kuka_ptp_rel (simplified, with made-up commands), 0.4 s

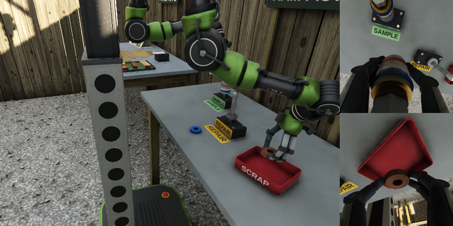R joints 28 6 73 32 -103 85, 377 -338 86, -35 3 -94, -26 -96 7, 48, tips 0 -32 145, 12 33 146, -12 32 146. L joints -5 -13 117 37 -89 114, 394 127 228, 0 0 -100, 26 -97 0, 42, tips 0 26 151, 12 -32 152, -12 -34 152. Torso joints 835. Base. Camera -107 -807 520, 25 86 -45, 96 -27 2

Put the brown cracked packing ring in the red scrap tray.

R: PTP_REL {A1 0.15, A2 2.67, A3 -9.74, A4 -0.73, A5 5.94, A6 -3.87}
R: GRIP(33.3)
L: PTP_REL {A1 -0.01, A2 0.05, A3 -0.05, A4 0.00, A5 -0.01, A6 0.01}
L: GRIP(27.0)
